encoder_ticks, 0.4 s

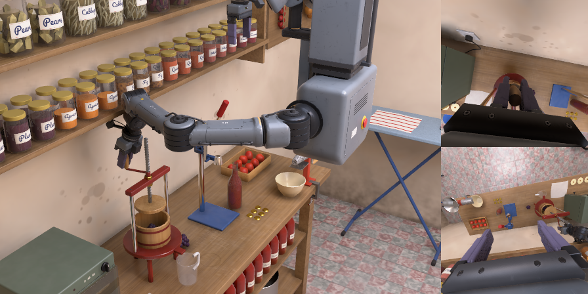R joints 158 7 -139 73 79 110 -64, 390 -41 1765, 0 0 -100, 0 100 0, 94. L joints 88 38 -84 67 -75 -13 -64, 679 307 1332, 35 0 -94, -1 -100 0, 24. Torso joints 753. Base. Camera -547 1627 2267, 47 -77 -44, -85 -52 0
3843,2124,469,2878,2947,3296,1320,94,3044,2483,1094,2814,1190,1901,1318,24,753,0,0,2048

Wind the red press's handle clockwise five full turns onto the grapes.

3843,2126,473,2877,2936,3299,1312,94,3114,2438,975,2943,1211,1927,1513,21,751,0,0,2048
